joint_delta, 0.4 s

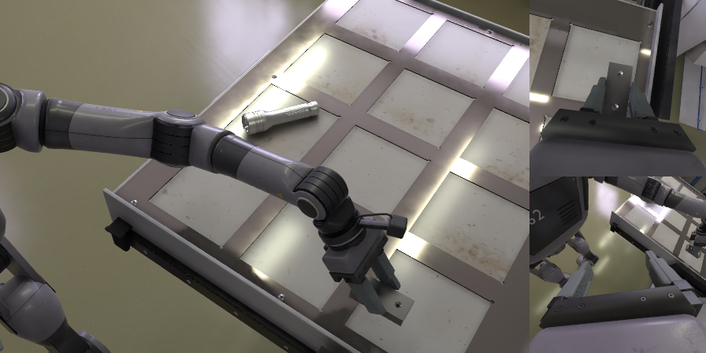R joints 90 29 -51 92 -52 90 -65, 375 -42 286, -30 72 -62, 70 61 37, 94. L joints 75 38 -50 51 -123 68 7, 696 423 75, 61 1 -79, 3 -100 1, 42. Torso joints 319. Camera 815 -69 939, -36 52 -77, 81 58 1

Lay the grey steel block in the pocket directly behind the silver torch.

R499501501502500500500500 L466629524592515529548490
